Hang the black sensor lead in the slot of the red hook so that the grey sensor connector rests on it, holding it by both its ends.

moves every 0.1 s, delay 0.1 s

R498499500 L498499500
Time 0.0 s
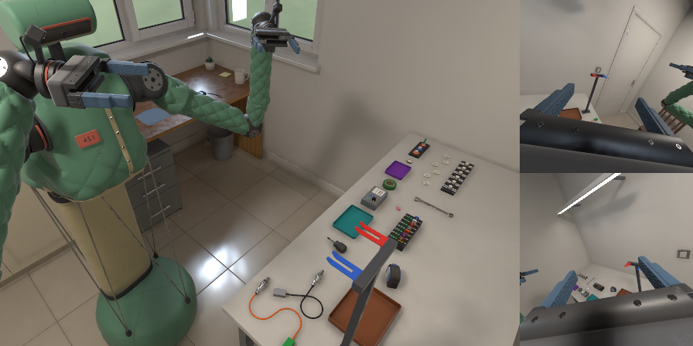C540 R447565390600507500500504400110e363652311 L517589507522507403403488477110e490705590

R500505500 L499503497501500500500
R503514501500500501500 L501511492502501499500
R508525502500500503500 L504521486503501499500
R512534503500501504500 L506529481505502499500
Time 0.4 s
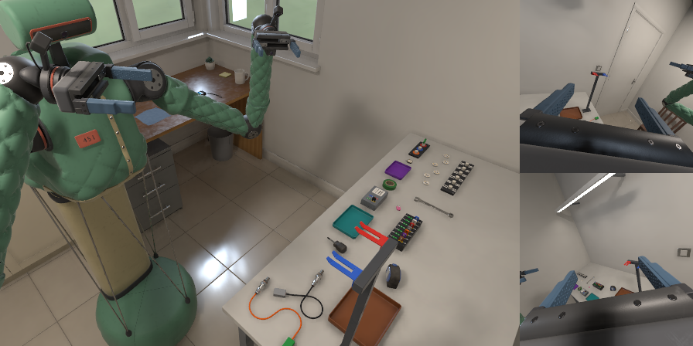C540 R449569391600509500500504400110e363654312 L518593505522509403403489477110e489707590

R515542504501501505500 L508536476506503498500
R517548505501501505500 L510541474507503497500
R518551505500501506500 L511543472508503497500e488515495
R517551506500501507500 L510542472509504497500e492511496
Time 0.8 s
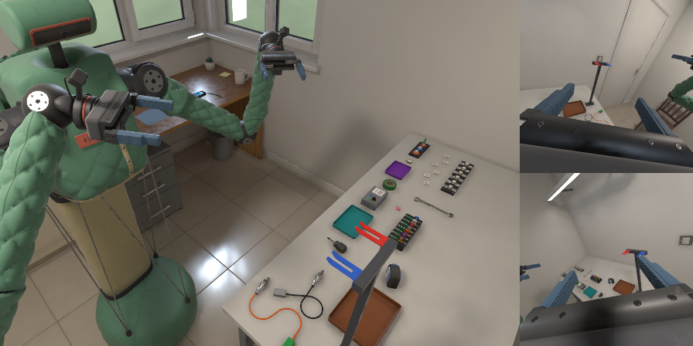C540 R456588393599516499498505400110e362666314 L523609494518517403402494480110e484714589

R517550506500501508500 L510543472510505497500e494508497
R518551506500501508496 L511543472510505497496
R518550505501501508500 L511542473510505497500
R518551505501501508491 L511543473510505497491
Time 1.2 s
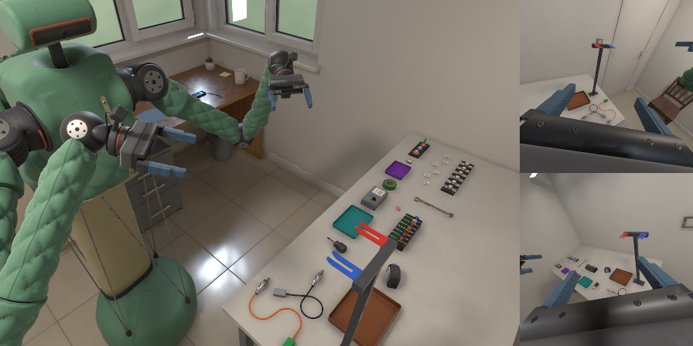C540 R465610395596527498496505400106e361677318 L528628482512530405401501487106e480717588

R518550505500501508500e497523510 L511542473510505497500
R518552506500501509491 L511543471511506497491
R517550505501501509500 L511541472511507497500e509496492
R517549505501501509492 L511541473511507497491e510496489
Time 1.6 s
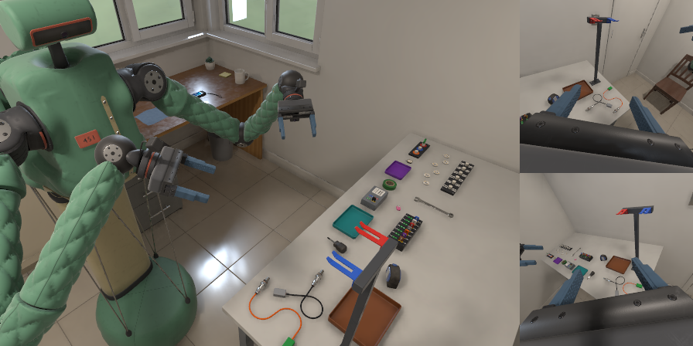C540 R474633397592539497494505400088e360687323 L533647470506543410400507497088e481717588

R518551505500501510500 L511542473511507497500e511496488
R517550506500502509491 L511541474511507497491e513495488
R517550506500502509500 L511542473511508497500e514495485
R517549506501501509491 L511541474510508497491e514496482
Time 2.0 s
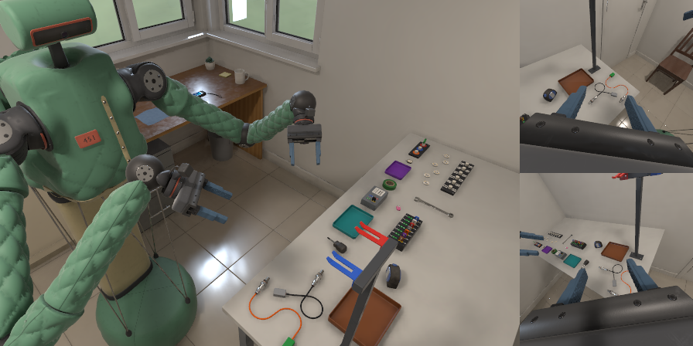C540 R482656400586551495491505401071e361696328 L539667458498557418401510510070e485715584

R516549505501501510500 L510541474510508497500e514497479
R516552505500502510492 L510542473511508497491e514497476
R517550505500502510500 L511542474511509497500e515496474
R517551506501501510491 L511542475510509498491e514497472
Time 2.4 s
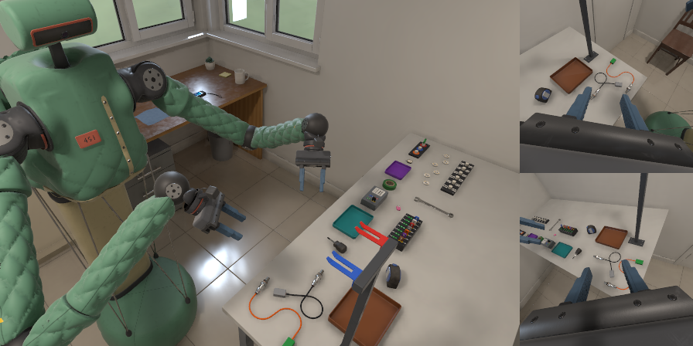C540 R490678402577563493488504401054e363702334 L544685447491569429404512524052e490714577

R516550505500501509500 L510542476510509498500e513499471
R516549505500502509495 L509541476510509498495e513498468
R516551505500502510500 L508543475510509498500e512498467
R516550504500502509500 L508542477510509499500e511498466
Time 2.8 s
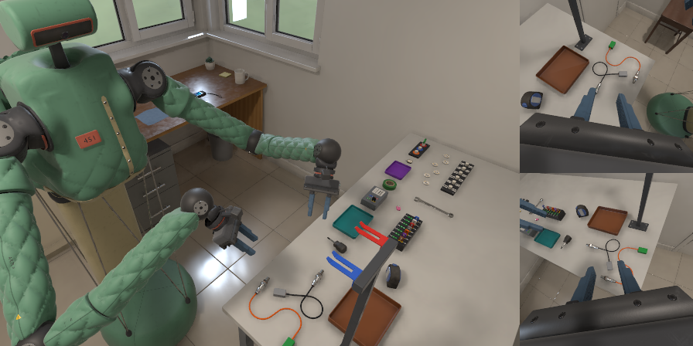C540 R498700404567574492485503401040e367708340 L549704436483579441408510539038e495713566

R516551504501502509500 L507544477509510499500e510499464
R515550504501501509500 L507543478509509499500e509499465
R515549504500501509500 L505544479509509499500e507499465
R515551503500502508500 L504545481508509499500e505500464
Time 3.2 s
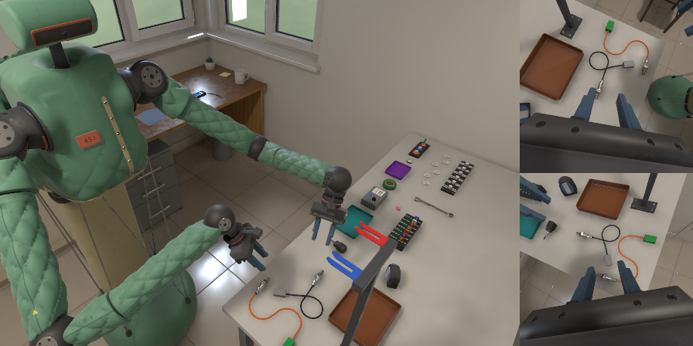C540 R506722405556582492483502401040e371713346 L553724426477587456415504552038e498712554

R513545502500501506500 L502540483506507499500
R510540501500501504500 L500536486504504500500
R508531501 L499529490
R505522499 L498522494
